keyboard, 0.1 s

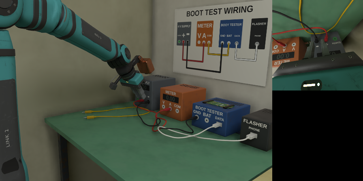R 20 268 1106, 41 82 40, -71 1 71, 22. Camera 344, 0 22 98, 100 0 0

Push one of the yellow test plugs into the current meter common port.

> a8 r3 s3 q6
